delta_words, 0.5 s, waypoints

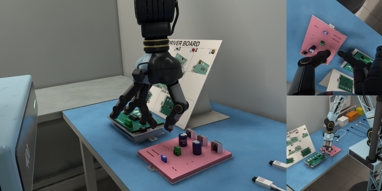R 28 230 578, 0 100 0, -84 0 54, 21, tips 0 -23 176, 30 124 157, 0 21 178, -30 120 161. Camera 1098, -2 27 96, 100 7 0

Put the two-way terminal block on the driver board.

R right 33 down 16 near 39 cw 28 open 1t500500500i500500500m500500500r500504497
